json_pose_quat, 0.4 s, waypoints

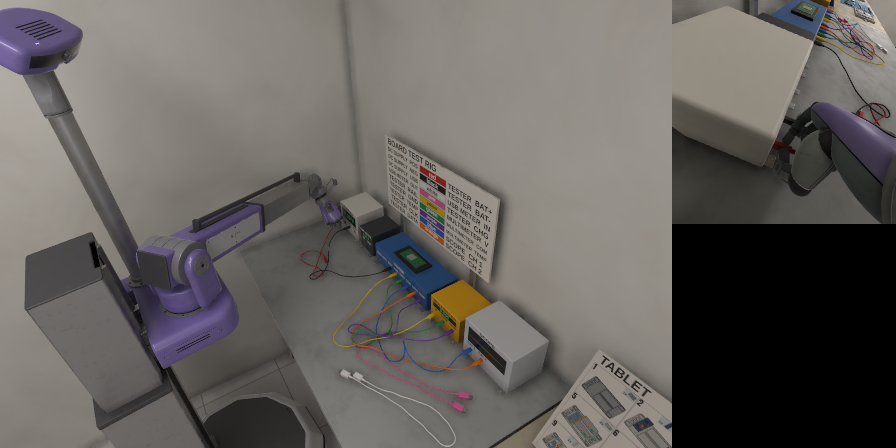R 750 367 29, 36 15 -92, -14 -97 -21, 0, tips 16 37 105, 19 58 104, 7 33 70, -8 29 65, -17 31 57. Base. Camera 28 -977 1098, 38 73 -57, 84 -53 -12
{"arm": {"position": [0.750, 0.367, 0.029], "rotation": [0.091, -0.976, 0.088, -0.176], "gripper": 0.000, "thumb": [0.016, 0.037, 0.105], "index": [0.019, 0.058, 0.104], "middle": [0.007, 0.033, 0.070], "ring": [-0.008, 0.029, 0.065], "little": [-0.017, 0.031, 0.057]}, "base": [0.000, 0.000, 0.000]}

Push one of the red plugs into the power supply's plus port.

{"arm": {"position": [0.748, 0.368, 0.027], "rotation": [0.091, -0.977, 0.088, -0.174], "thumb": [0.016, 0.032, 0.105], "index": [0.018, 0.064, 0.105], "middle": [0.007, 0.033, 0.071]}, "base": [0.000, 0.000, 0.001]}
